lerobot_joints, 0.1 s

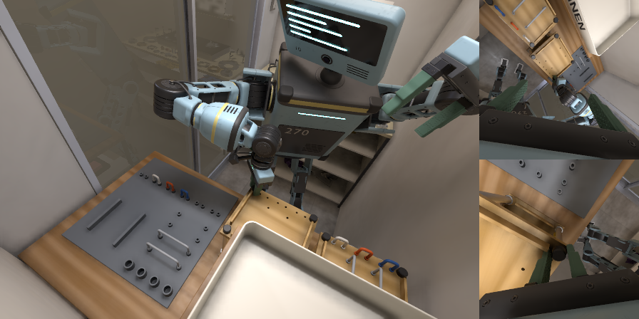R joints 131 52 -104 130 -81 84 -34, 374 -211 188, 0 -1 -100, -95 -33 0, 29. L joints 151 4 -75 40 -58 108 -112, 498 9 583, 3 -43 -90, 22 -88 42, 110. Torso joints 443. Base. Camera 851 -291 780, -72 2 -70, -7 99 10
{"right_j1.pos": 131.2, "right_j2.pos": 52.5, "right_j3.pos": -103.7, "right_j4.pos": 129.8, "right_j5.pos": -80.5, "right_j6.pos": 84.2, "right_j7.pos": -33.6, "right_grip.pos": 26, "left_j1.pos": 150.7, "left_j2.pos": 4.4, "left_j3.pos": -75.4, "left_j4.pos": 40.4, "left_j5.pos": -57.7, "left_j6.pos": 107.9, "left_j7.pos": -111.9, "left_grip.pos": 100, "t1.pos": 442.6, "forward.pos": 0.0, "left.pos": 0.0, "turn_left.pos": 0.0}

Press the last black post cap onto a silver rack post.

{"right_j1.pos": 131.3, "right_j2.pos": 52.4, "right_j3.pos": -103.6, "right_j4.pos": 129.6, "right_j5.pos": -80.2, "right_j6.pos": 84.3, "right_j7.pos": -33.7, "right_grip.pos": 34, "left_j1.pos": 150.6, "left_j2.pos": 4.5, "left_j3.pos": -75.4, "left_j4.pos": 40.5, "left_j5.pos": -57.7, "left_j6.pos": 107.8, "left_j7.pos": -111.8, "left_grip.pos": 100, "t1.pos": 442.8, "forward.pos": 0.0, "left.pos": 0.0, "turn_left.pos": 0.0}
